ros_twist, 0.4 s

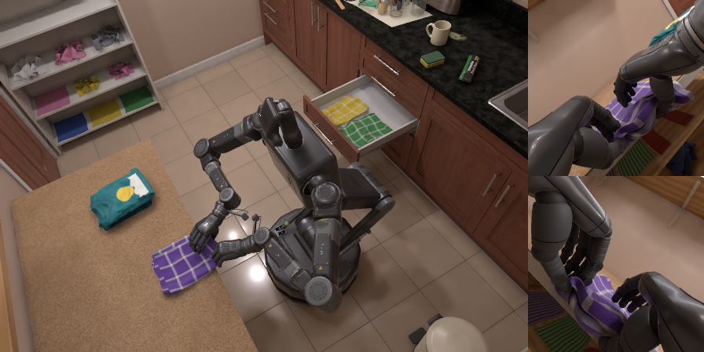R 510 42 833, 59 28 -75, 68 33 66, 51, tips 16 14 124, 21 80 125, 4 80 126, -12 79 122, -27 82 110. L 467 116 841, 46 -19 -87, -81 32 -50, 0, tips 17 -44 122, 21 -59 126, 4 -55 124, -12 -51 122, -28 -53 109. Base. Camera 494 859 2229, -20 -57 -80, -88 46 -11

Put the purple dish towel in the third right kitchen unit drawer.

right_twist: {linear: {x: 0.001, y: -0.027, z: 0.003}, angular: {x: -0.01, y: 0.01, z: -0.03}}
right_gripper: {position: 0.048}
right_thumb: {thumb_x: -0.001, thumb_y: 0.001, thumb_z: 0.000}
right_index: {index_x: 0.000, index_y: -0.001, index_z: 0.000}
right_middle: {middle_x: 0.000, middle_y: -0.001, middle_z: 0.000}
right_ring: {ring_x: 0.000, ring_y: 0.001, ring_z: 0.000}
right_little: {little_x: 0.000, little_y: 0.000, little_z: 0.000}
left_twist: {linear: {x: 0.000, y: 0.000, z: 0.000}, angular: {x: 0.00, y: 0.00, z: 0.00}}
left_gripper: {position: 0.000}
left_thumb: {thumb_x: 0.000, thumb_y: 0.000, thumb_z: 0.000}
left_index: {index_x: 0.000, index_y: 0.000, index_z: 0.000}
left_middle: {middle_x: 0.000, middle_y: 0.000, middle_z: 0.000}
left_ring: {ring_x: 0.000, ring_y: 0.000, ring_z: 0.000}
left_little: {little_x: 0.000, little_y: 0.000, little_z: 0.000}
cmd_vel: {linear: {x: 0.000, y: 0.000}, angular: {z: 0.000}}
